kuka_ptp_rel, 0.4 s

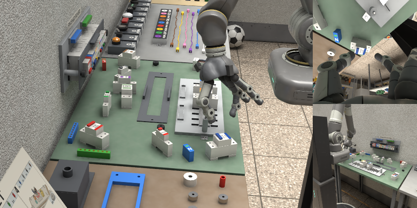R joints -5 12 15 142 14 40 131, 317 175 129, -19 23 -95, -79 -61 1, 57, tips 0 -41 175, 30 125 157, 0 39 178, -30 124 157. Torso joints 822. Camera 417 1530 837, 7 -89 -45, -100 -9 4

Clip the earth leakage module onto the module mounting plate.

PTP_REL {A1 -2.32, A2 3.30, A3 1.77, A4 1.62, A5 10.57, A6 -8.83, A7 7.51}
GRIP(58.1)
